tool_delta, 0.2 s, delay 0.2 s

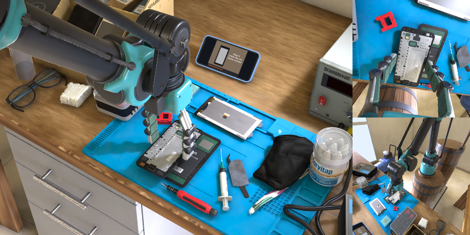R -19 852 757, 4 100 -3, 83 -5 -56, 68. Camera 891, -1 72 69, 100 1 0

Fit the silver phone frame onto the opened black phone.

R512530502505500500491
